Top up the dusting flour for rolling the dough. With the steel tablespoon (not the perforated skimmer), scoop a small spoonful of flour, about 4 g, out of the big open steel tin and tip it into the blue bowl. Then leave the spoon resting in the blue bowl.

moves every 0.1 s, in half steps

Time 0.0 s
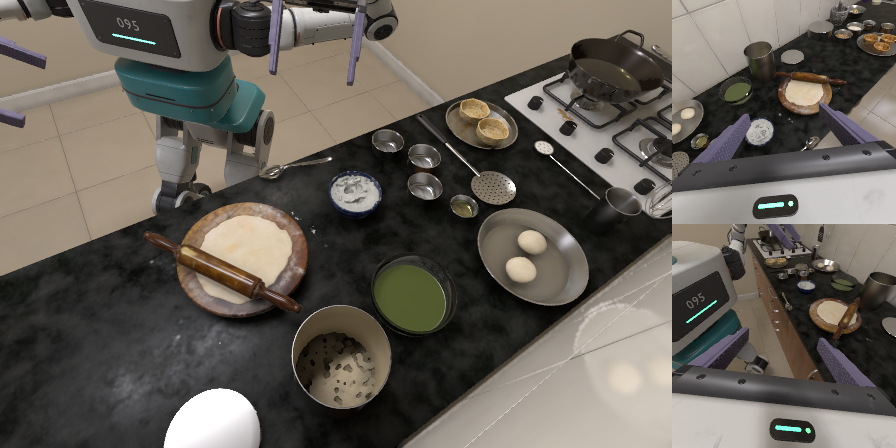C556 R377607382582554516512510401128e288610426 L494601394492563423400497508128e533615481

L500500500500500500460
L501502498502498501460
L505506496504494505460
L510510492506490510500
L516516489510484515460
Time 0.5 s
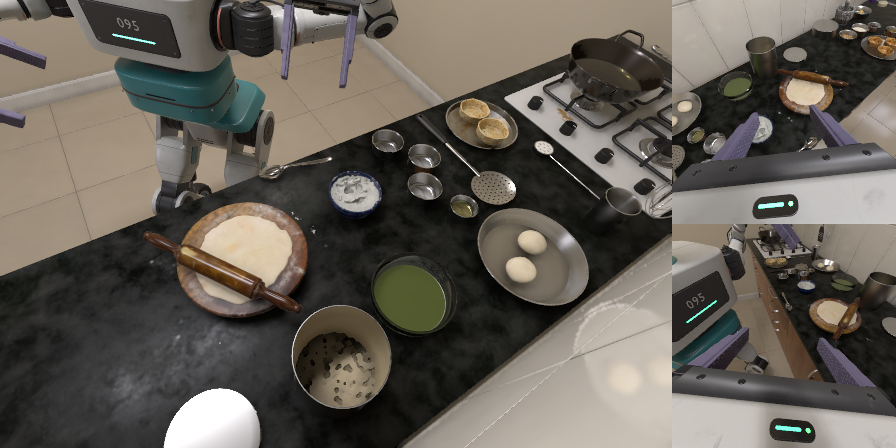C556 R377607382582554516512510401128e288610426 L496602393493566425400491502088e533615482

L519520484514478520460
L520524482515476521460
L520524482515474521460
L521524485515474521478
L519524488515474521500
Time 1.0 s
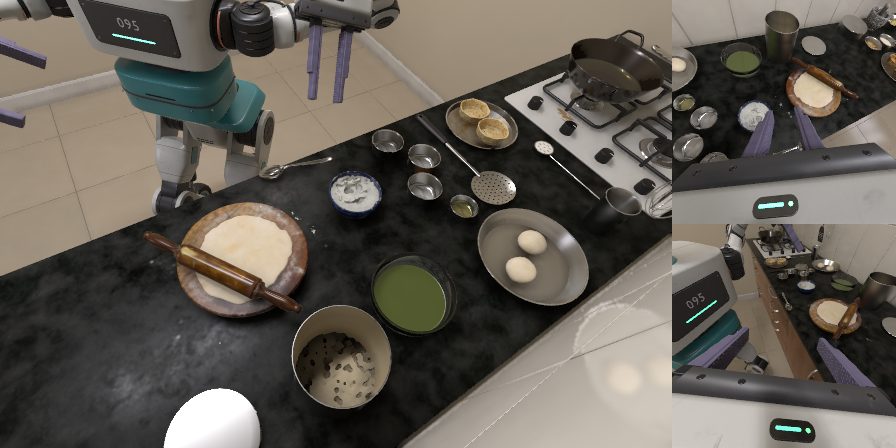C556 R377607382582554516512510401128e288610426 L501608388495574433406475479038e532608482

L515526490515472521500
L514526492515470521500
L513524494515470518500
L512524496515472518500
L509524496515470518500
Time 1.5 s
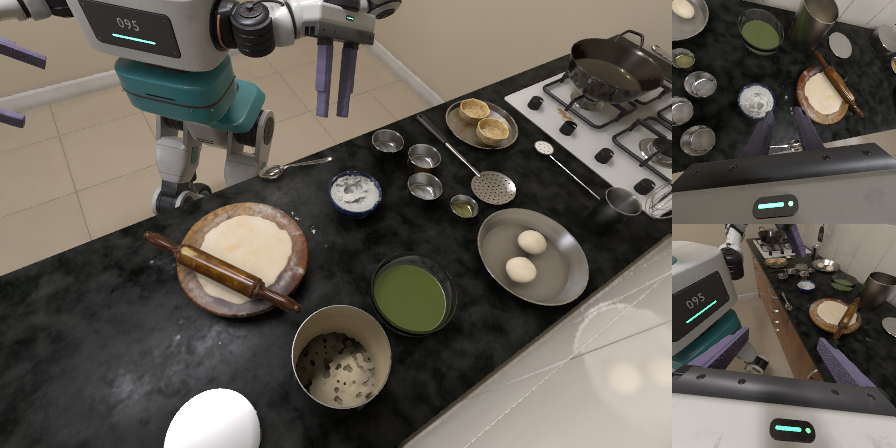C556 R377607382582554516512510401128e288610426 L505616386497583445423463448038e532602481

L507526500516470516500
L505526503514470515500e499484495
L504524505514468515500e500484493
L503524507515468514500e499480495
L501526510513468513500e497482498
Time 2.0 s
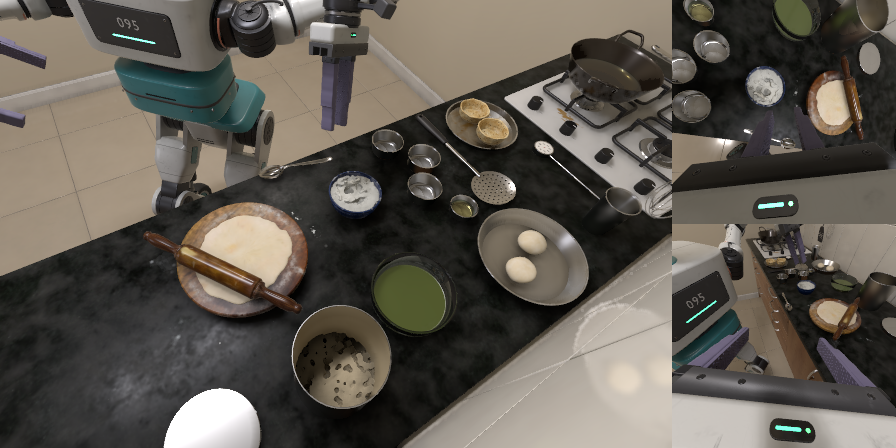C556 R377607382582554516512510401128e288610426 L506623387499590457449462423038e532597479

L500526512513468513500
L497526512514468511500
L495526516514466511500
L493524519514466511500
L492524521514466508500
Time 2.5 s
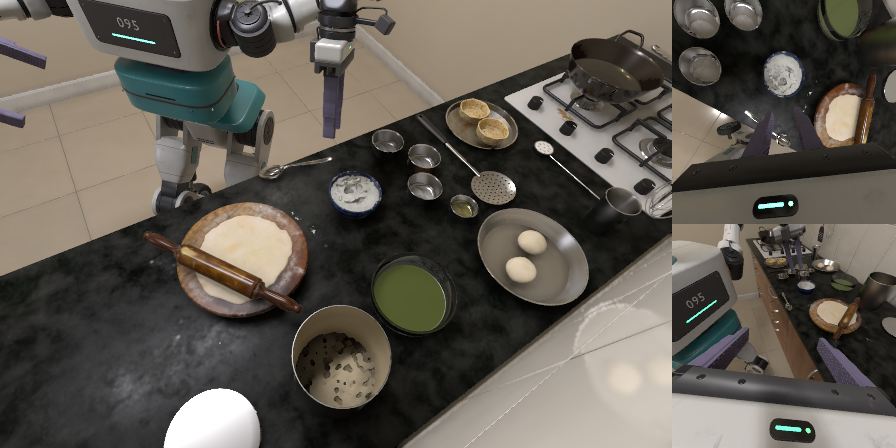C556 R377607382582554516512510401128e288610426 L505630392501595469480470407038e530591479

L490526520514466508500
L488526523514466508500
L488526528513466505500
L485526528513466505500
L484524530513464505500
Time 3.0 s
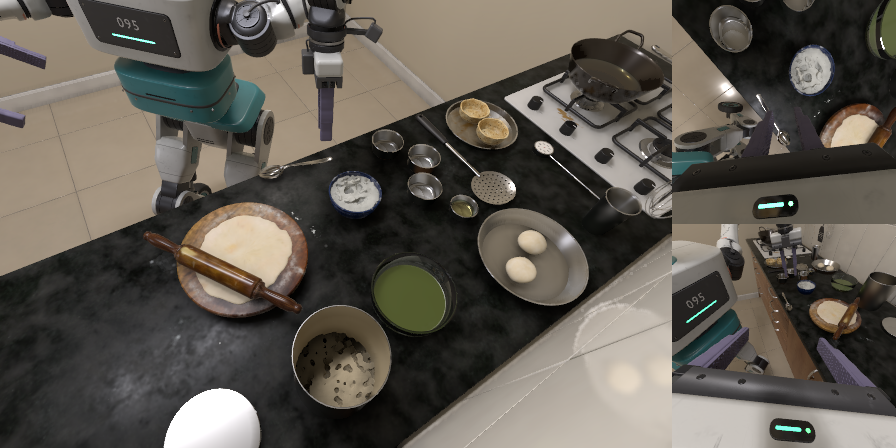C556 R377607382582554516512510401128e288610426 L502637399503598482513482403038e528585479

L482526534514464504500
L482524534512466503500
L483522529511470504500e493486500
L486518524510476503500e497492498
L491512515506484501500
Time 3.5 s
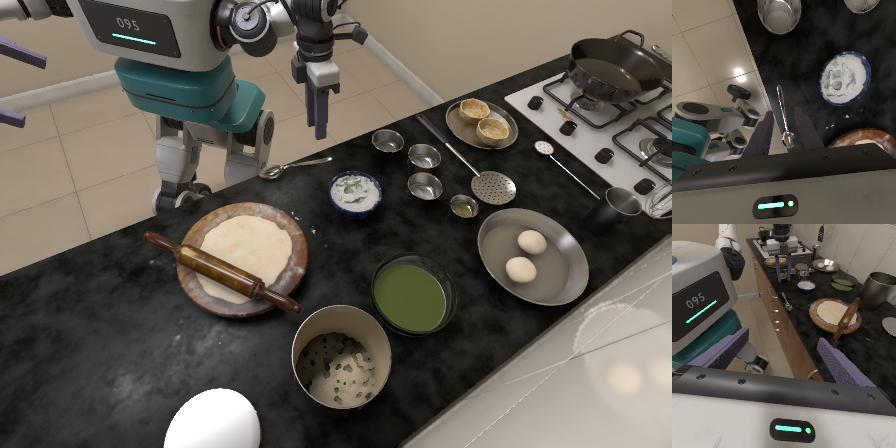C556 R377607382582554516512510401128e288610426 L498642406504600493539492408038e525580480

L495506509503492499500
hold
hold
hold
L500508500501500503500
L501518498
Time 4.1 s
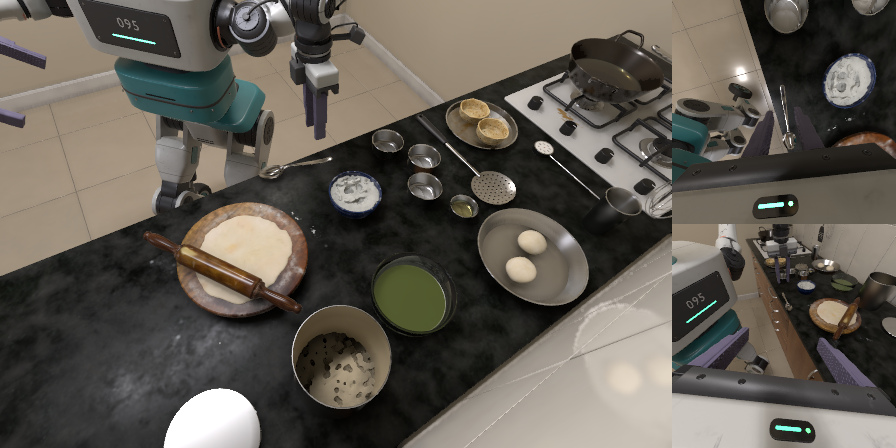C556 R377607382582554516512510401128e288610426 L497643407504600494542493410038e525579480

L501536498503502502500
L499548497505502503500
L500556496505502503500
L500558496504502505500
L499552497
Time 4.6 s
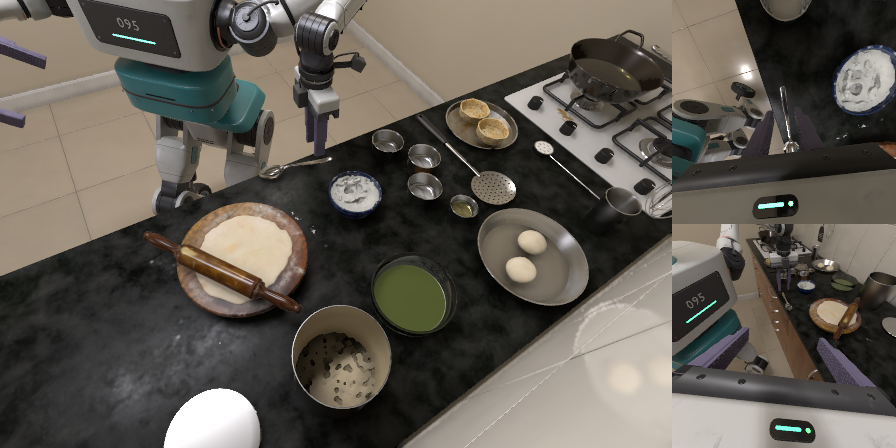C556 R377607382582554516512510401128e288610426 L497657406500600499541499409038e527581476

L501544498502500501500
L501534498502500501500
L501526498
L500522500
L498522499
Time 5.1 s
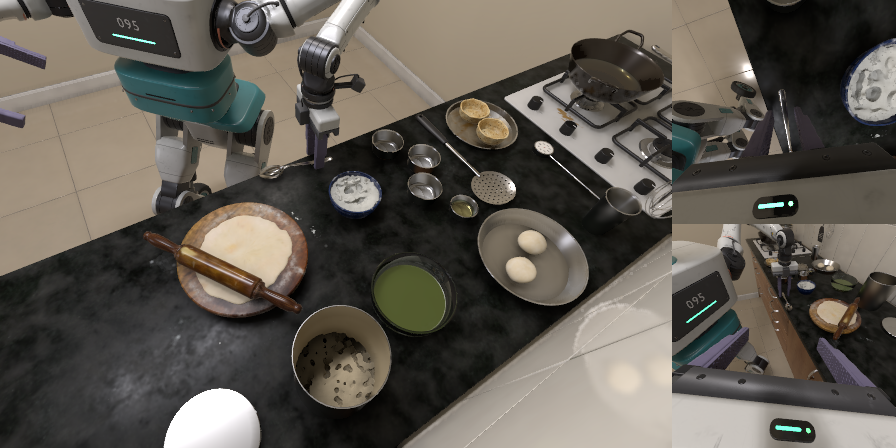C556 R377607382582554516512510401128e288610426 L497666406499600500541500409038e528581473

L498518499
L500514500
hold
hold
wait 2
L502506501
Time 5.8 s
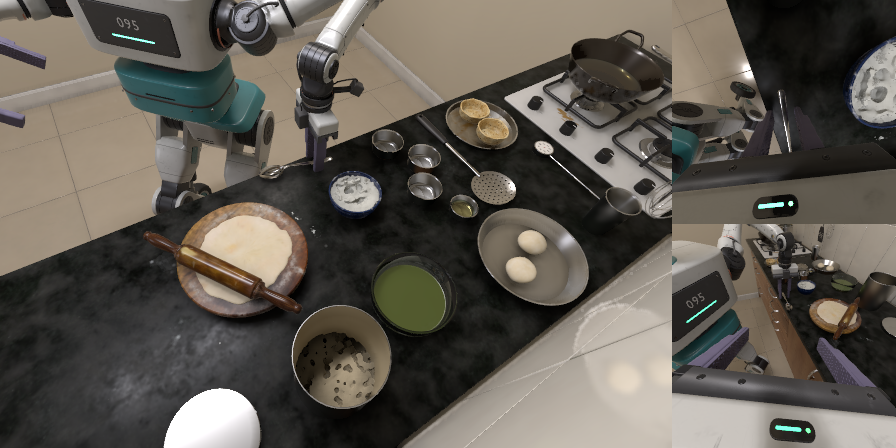C556 R377607383583554516512510401128e288610426 L497668406500600500541500409038e528581471

L502502501500500500462e503508502
Le503508502
hold
hold
hold
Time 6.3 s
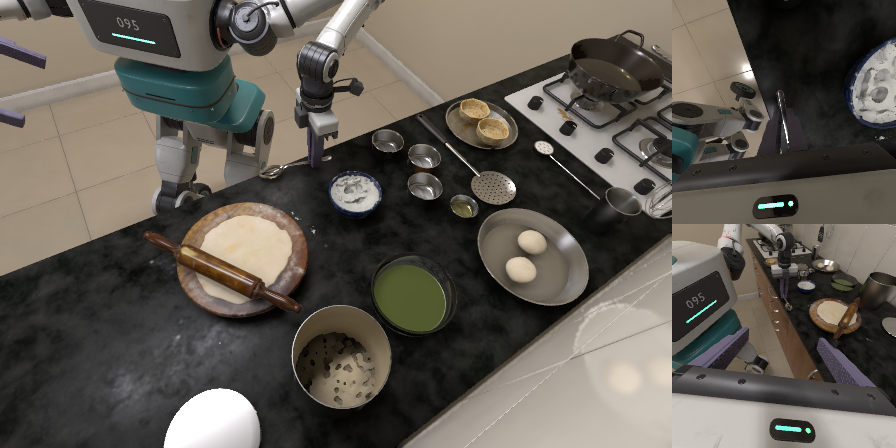C556 R377607383583554516512510401128e288610426 L497668406500600500541500409010e529582472

hold
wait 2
R500496500 L501498498
R500486500e500488500 L501488498e500486500
R500472500e500472500 L500472500e500470500
R500462500e500460500 L500458500e500458500
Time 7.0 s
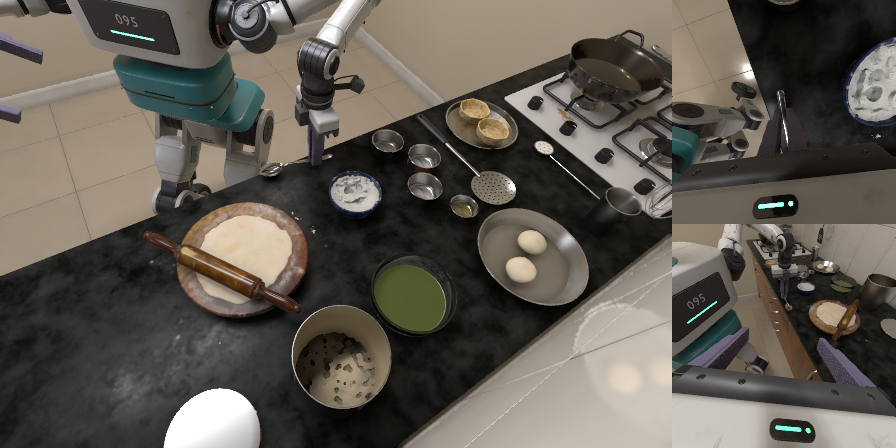C556 R377604382583554516512510401128e288606426 L497665406500600500541500409010e529579472

R500452500e501452498 L500450500e499454502
R500446500e503450499 L500444500e498454503
R500448500e501452498 L500448500e498456503
R500456500e501458498 L500456500e499458502
R500462500e500460500 L500460500e500460500
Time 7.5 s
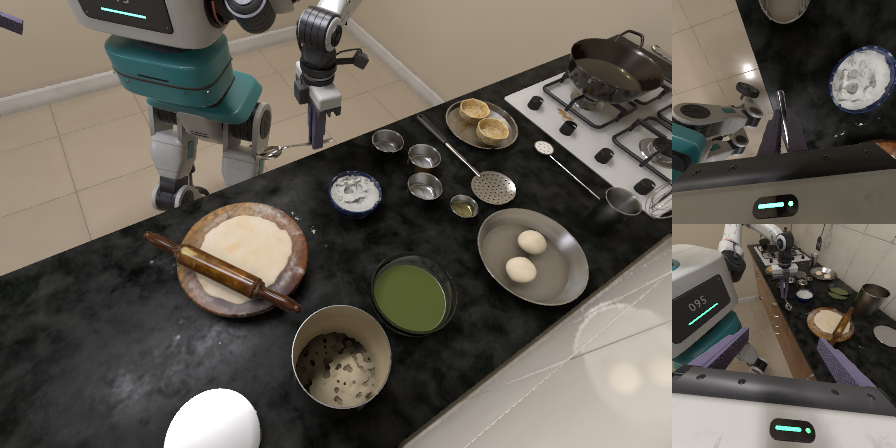C556 R377590382582554516512510401128e288594426 L497651406500600500541500409010e528567472

R500462500e500460500 L500462500e500460500
R500462500e500462500 L500464500e501460498
R500460500e500460500 L500460500e500458500
R500460500e500460500 L498458499e500460500
R500462500e500462500 L499462502e500462500
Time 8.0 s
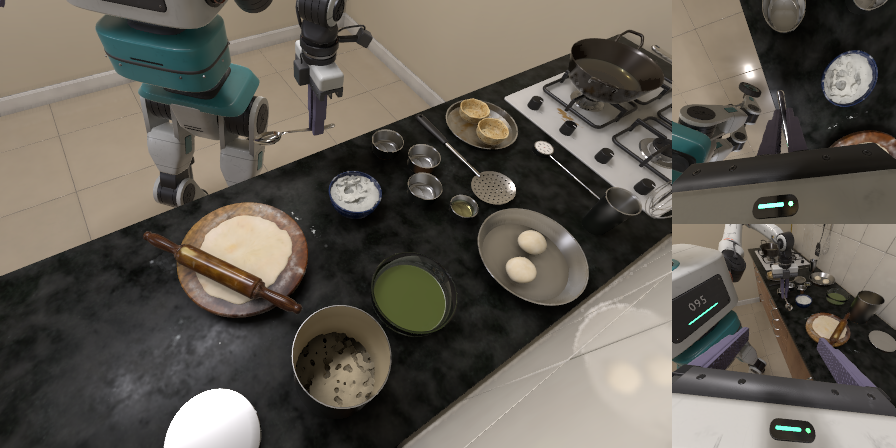C556 R377579383582554516512510401128e288583426 L497640406500600500541500409010e528556472

R500468500e499464502 L499468502e501462498
R500480500e496472502 L500480500e502468497
Le502484497
hold
hold
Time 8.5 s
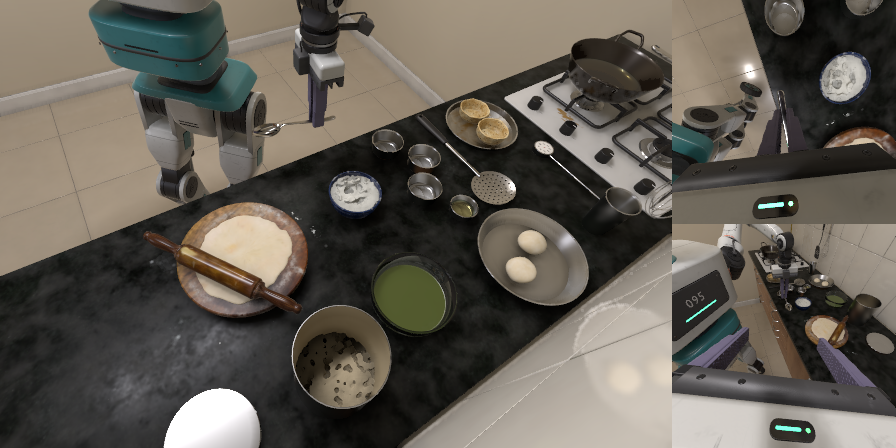C556 R377575382582554516512510401128e288577426 L497636406500600500541500409010e529550472

hold
hold
L501496491499504502500
L502492480497510501500
L503488464497518498500
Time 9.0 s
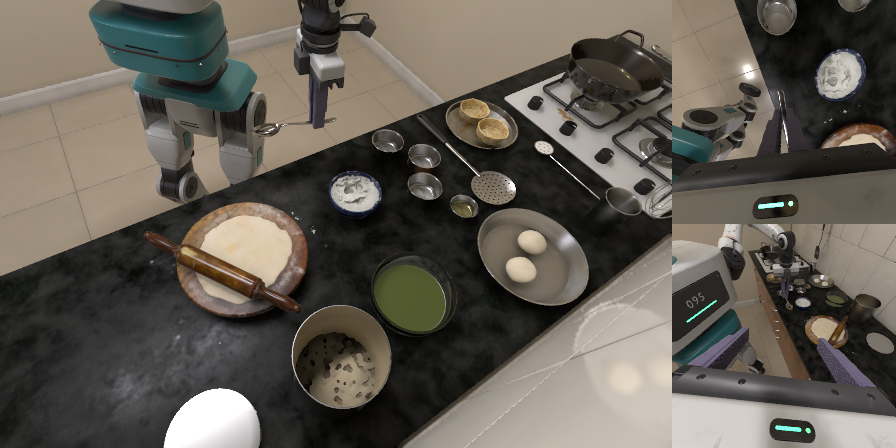C556 R377575383582554516512510401128e288577426 L498635403500600499536499407010e529550471

L505484449493526496500
L506480439492532498500
L508478435490534497500
L507478434490534497500
L507478434490534497500
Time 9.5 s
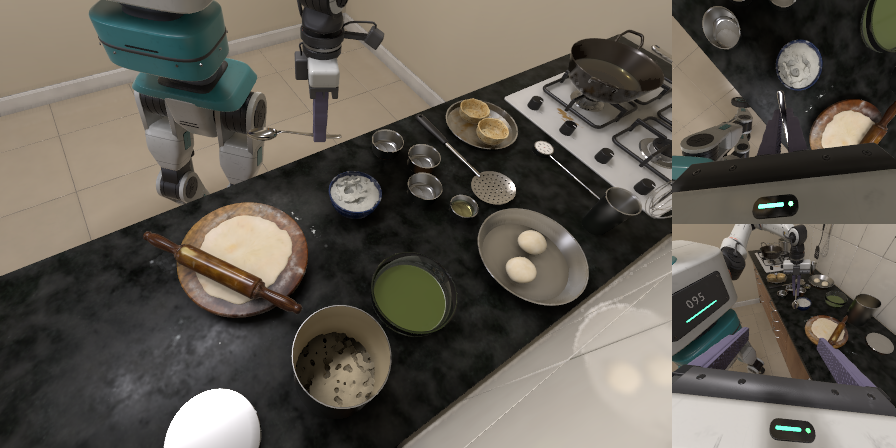C556 R377575382582554516512510401128e288577426 L499629386501600491506491401010e533556459

L508478432490534497500
L508478432490534494500
L506478431490534494500
L505480433490534494500e506544450
L507480434491534492500
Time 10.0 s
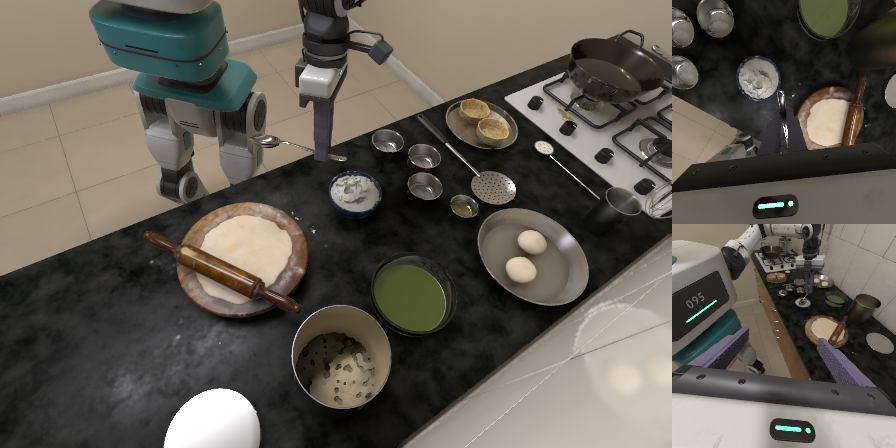C556 R377575382582554516512510401128e288577426 L501624368502598483473484405010e536565446

L508478432491534492500
L508480432491532492500
L507482434491532492500
L507484434492534490500
L506484431492534490500
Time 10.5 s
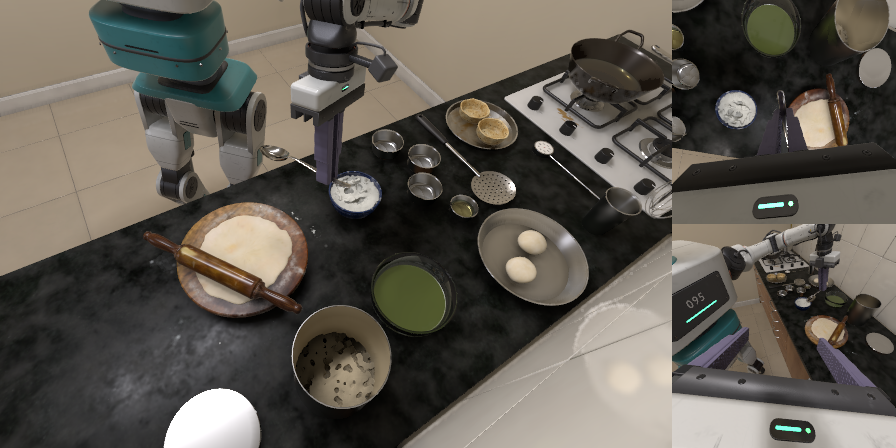C556 R377575383582554516512510401128e288577426 L503619351502597475446480418010e534581430

L506486431491532488500
L506486431491532488500
L507488434491532488500
L507490434491532488500
L508492432489532487500
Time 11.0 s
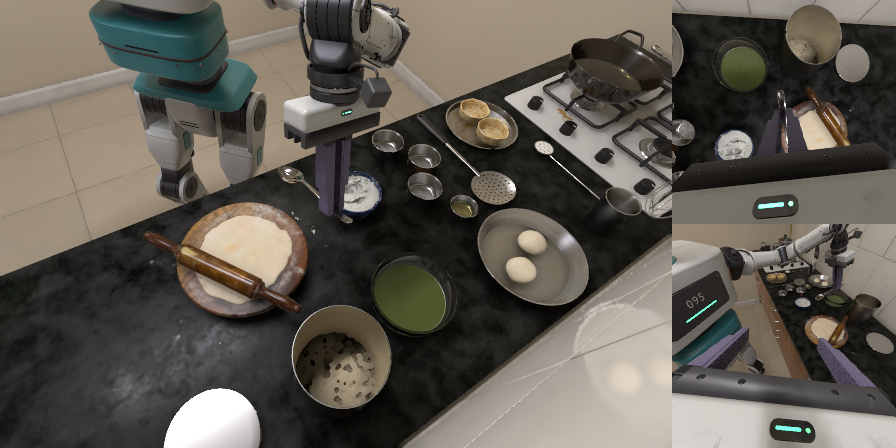C556 R377575382582554516512510401128e288577426 L505615331504594467420483443010e526591414

L508492432489534487500
L508494432492532486500
L507494434492532486500
L505496433490532485500
L507498434490530485500
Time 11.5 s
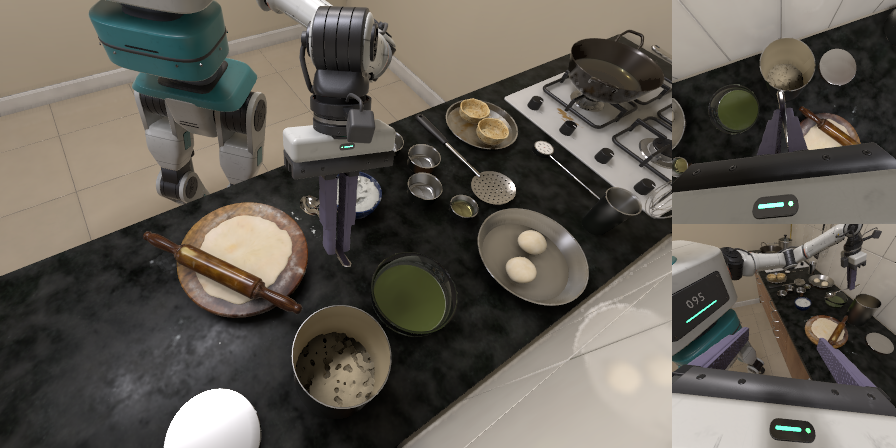C556 R377575382582554516512510401128e288577426 L507614315504591460406490468010e519592404

L507498437490528485500
L506498443492526486500
L504498458494520490500
L503498476496512495500
L502500489497506498500
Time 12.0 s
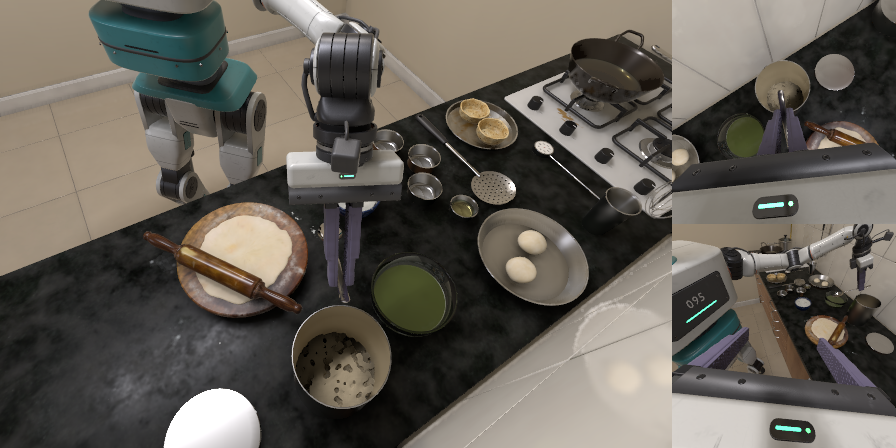C556 R377575382582554516512510401128e288577426 L508614302505588453401499489010e513591398

hold
hold
hold
L501492491497500501500
L502482478491502499500
L503466455482504499500
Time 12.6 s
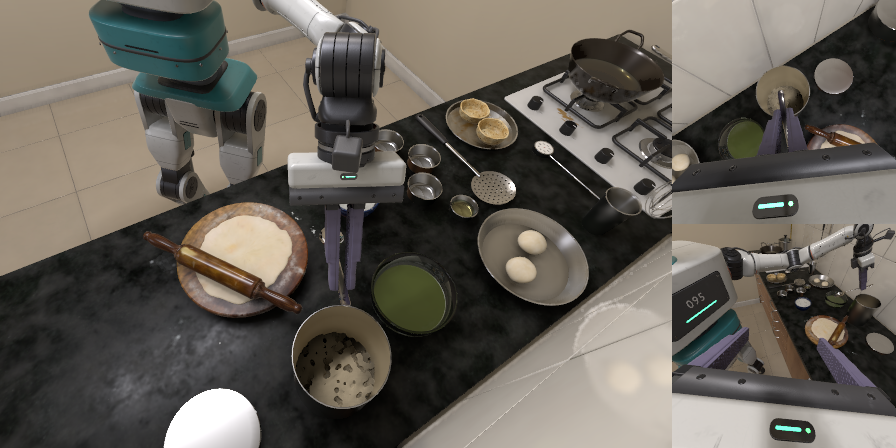C556 R377575382582554516512510401128e288577426 L508613300504587451401499490010e513590398

L505454438476504497500
L506446427469504498500
L508446424464504497500
L507452425463504496500
L505462429463504496500
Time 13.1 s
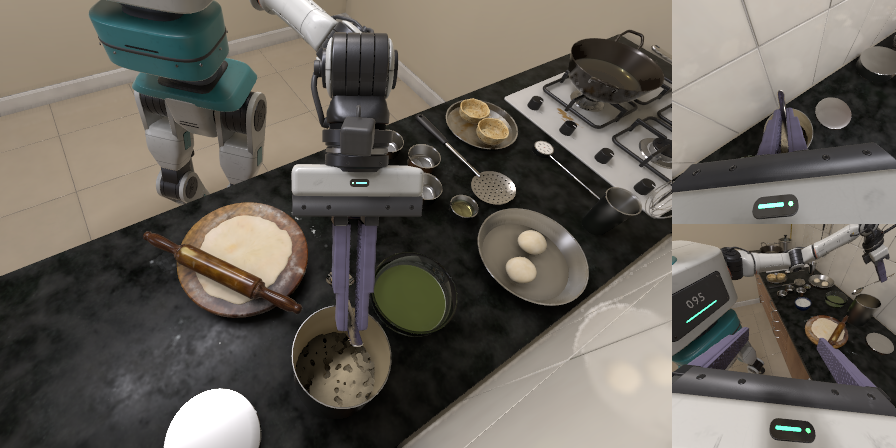C556 R377575382582554516512510401128e288577426 L510600282503572431400499494010e509589394

L503484437462502498500
L503504448462500498500
L503528467464500497500
L503548483468500499500
L500562496472500500500
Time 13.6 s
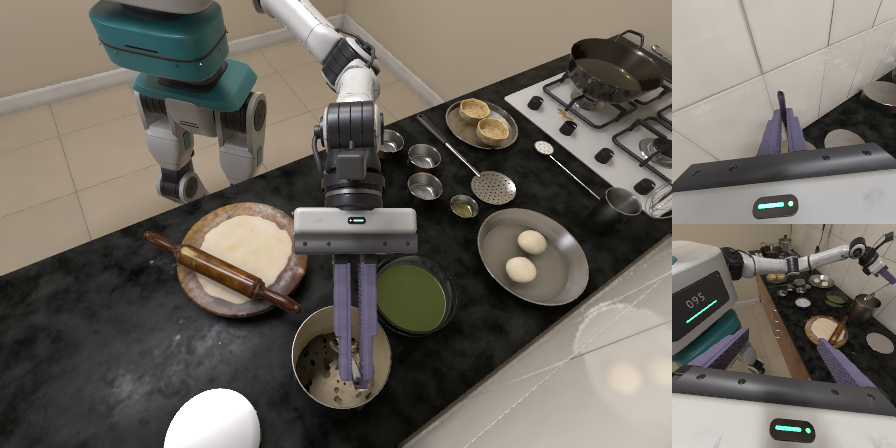C556 R377575382582554516512510401128e288577426 L511601269504545411400500495010e513599400

L499568502475500499500
L498566503479500499500
L498562503487500499500
L499560502491500499500
L500560500493500500500
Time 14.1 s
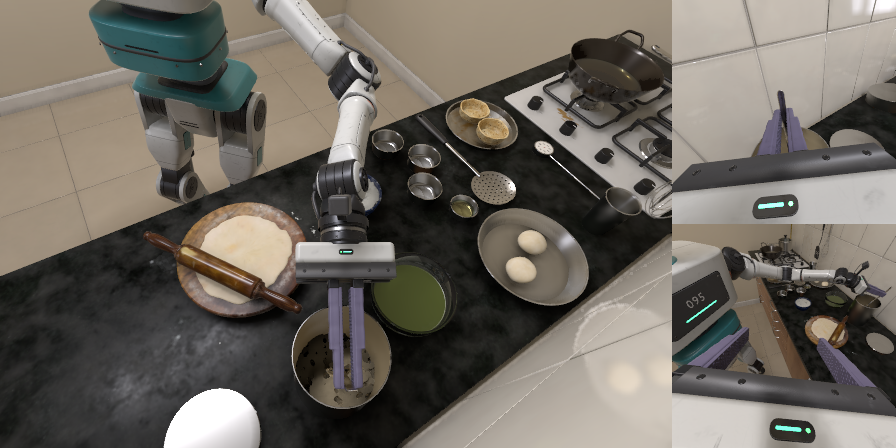C556 R377575382582554516512510401128e288577426 L511620269504526404400500496010e515611408

L501550498496500500500
L500538500
L500530500
L500528500
L499522502506500501500
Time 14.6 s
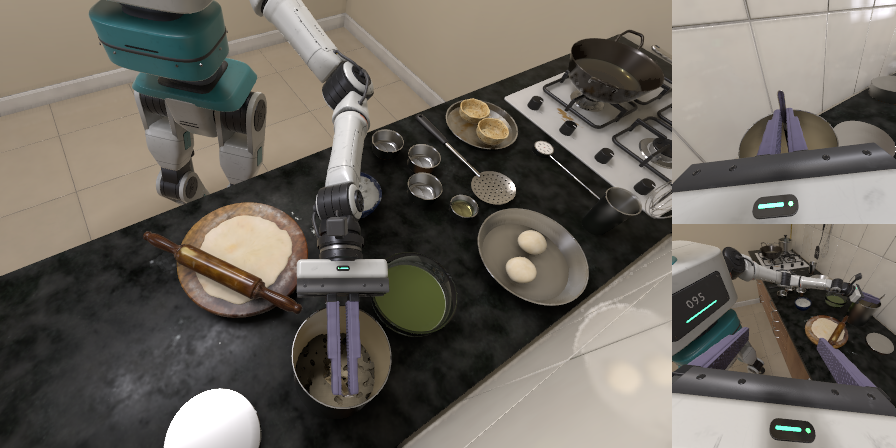C556 R377575382582554516512510401128e288577426 L511631269504524403400500496010e513616409

L499516506512500500500
L500510507516500500500
L499510509516500500500
L501508510516500500500
L499510509518500501500
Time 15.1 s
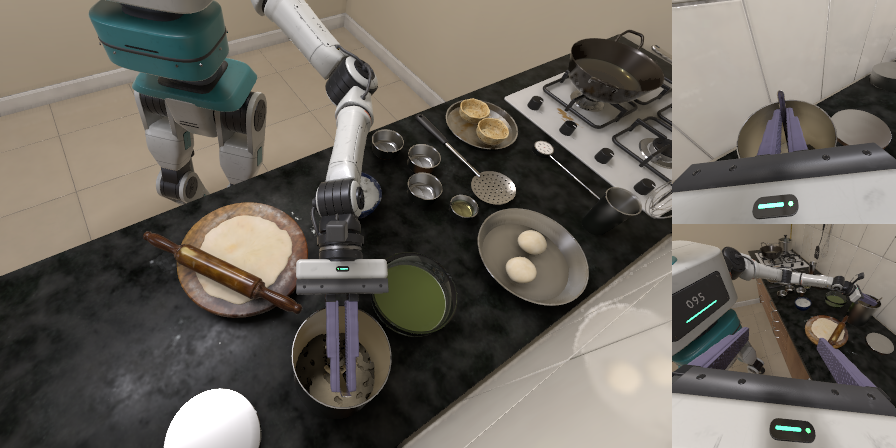C556 R377575382582554516512510401128e288577426 L511634271504537407400500495010e514612408

L500508507518500501500
L500508507518500501500
L500508507518500501500
L500506507516500500500
L499504506516500500500
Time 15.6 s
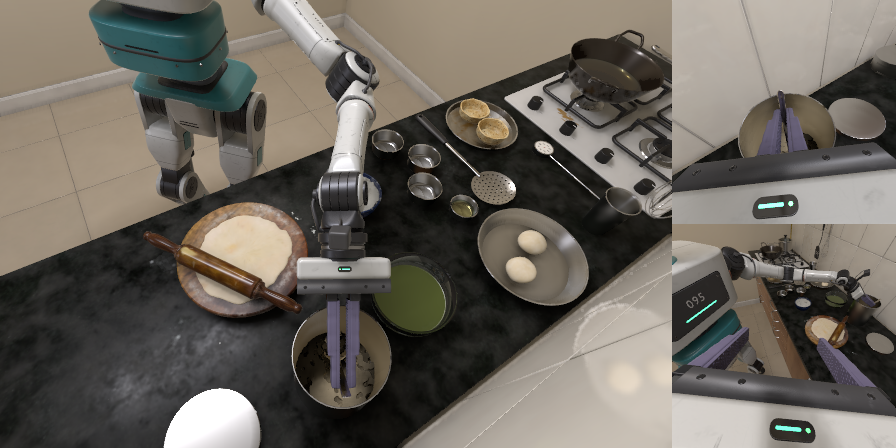C556 R377575382582554516512510401128e288577426 L511637273504551414400500495010e514608405

L498502503514500499500
L499498502513500501500
L500492500511500502500
L500488496512500500500
L501488491512500500500
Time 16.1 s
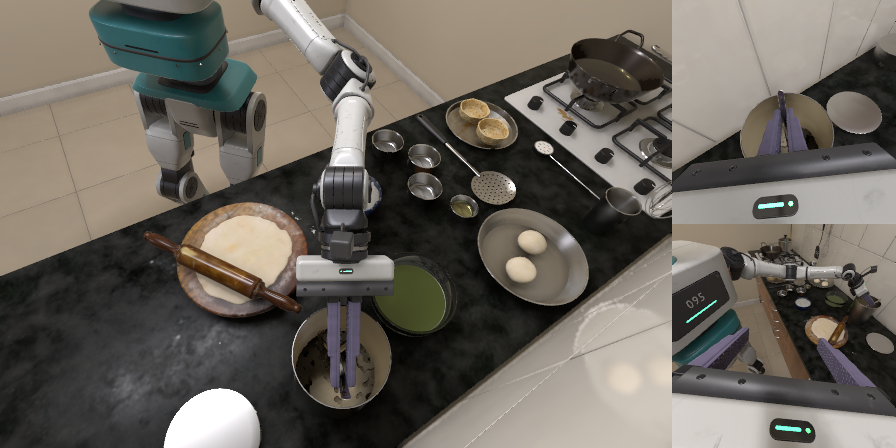C556 R377575383582554516512510401128e288577426 L511636273503561421400500496010e511605400

L502484489512500500500
L499480490509500501500
L500470488509500501500
L501464487509500501500
L501458487507500500500
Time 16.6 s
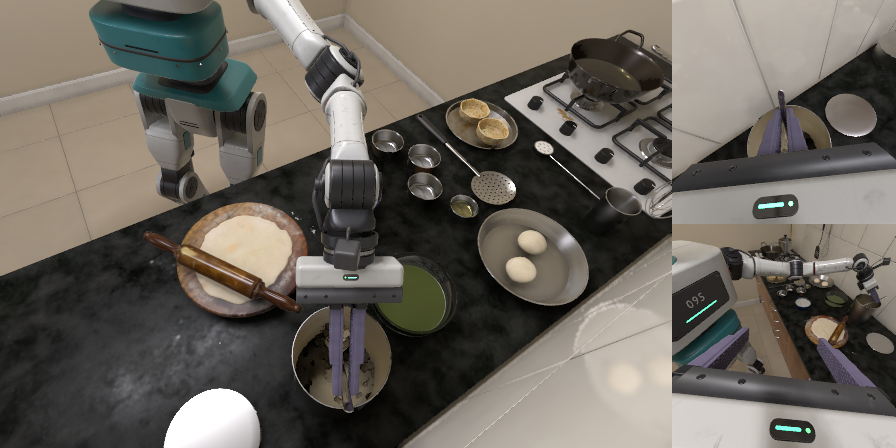C556 R377575382582554516512510401128e288577426 L511629270503569427400499496010e504598392

L500456488507500500500
L500448488
L499440490
L501438491
L501438491498498499500
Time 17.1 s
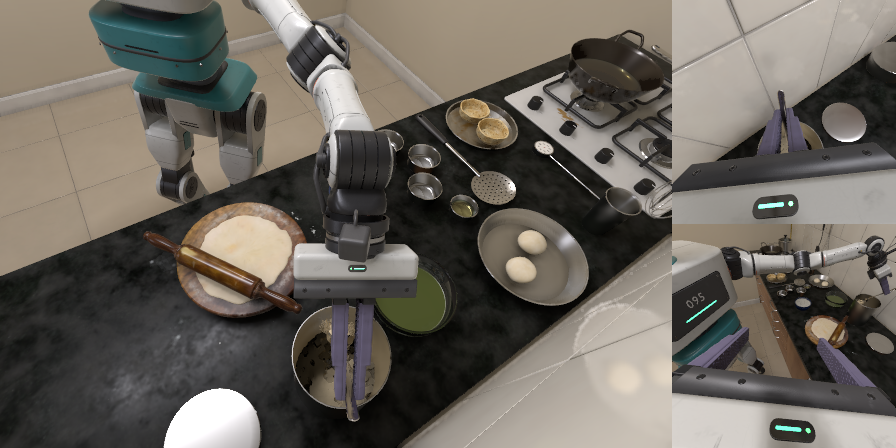C556 R377575382582554516512510401128e288577426 L511614267502571429400500496010e497586386

L501446494
L500456496498500499500
L502470497
L500482496
L499492497
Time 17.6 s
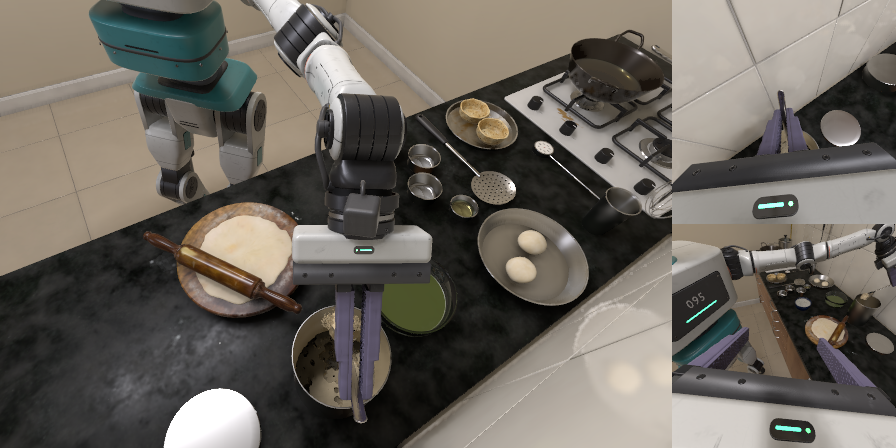C556 R377575382582554516512510401128e288577426 L511604265503570429400500496010e493578384

hold
hold
hold
hold
L500500500497500501500
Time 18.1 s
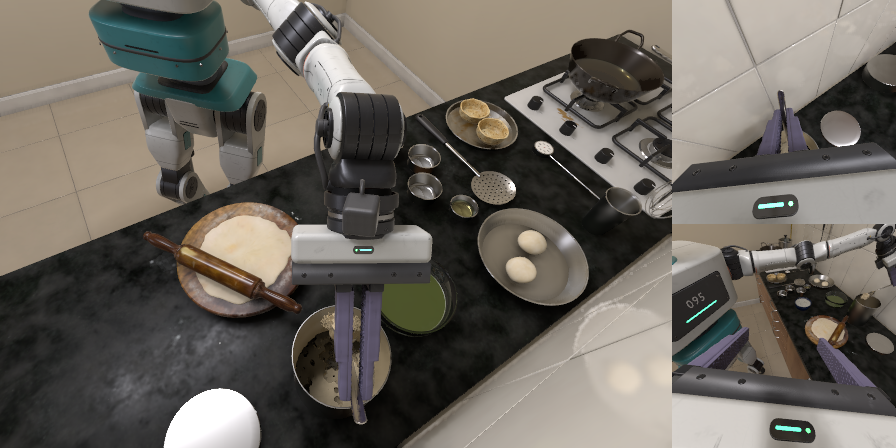C556 R377575382582554516512510401128e288577426 L511604265503570429400500496010e493578384

L499498502495500501500
L501498503493500500500
L501498503491500499500
R500500500 L500500500491500499500
L501500503490502501500
